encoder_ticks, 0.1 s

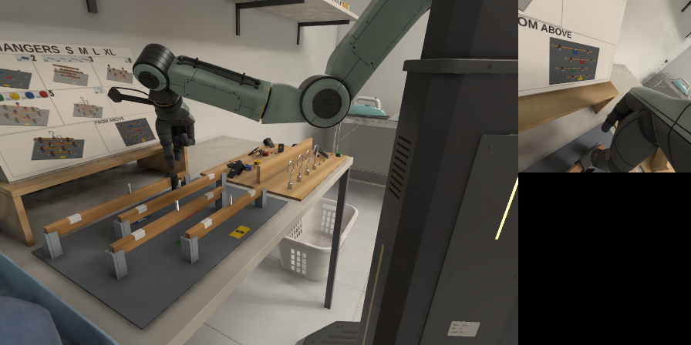R joints -93 28 79 -39 -104 81, 178 583 107, 0 0 -100, 100 1 0, 19, tips 20 29 148, 20 83 150, 8 52 89, -13 48 80. Torso joints 683. Base. Camera -544 335 346, 93 3 -36, 3 -100 2
993,2364,2944,1609,863,2975,19,20,29,148,20,83,150,8,52,89,-13,48,80,683,0,0,2048

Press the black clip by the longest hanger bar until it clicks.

996,2360,2921,1615,888,2984,19,20,29,148,20,82,150,7,52,89,-13,48,80,683,0,0,2048
